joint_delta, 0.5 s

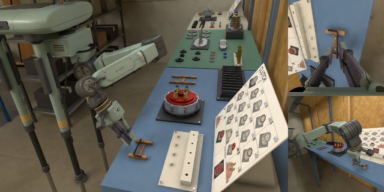R joints -8 107 86 129 101 101 -31, 546 -306 58, 53 3 -84, -85 -1 -53, 15. Torso joints 617. Base. Camera 834 -919 605, -29 82 -49, 95 29 -8

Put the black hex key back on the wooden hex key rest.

R500542415476421542526535 T501 B500500500
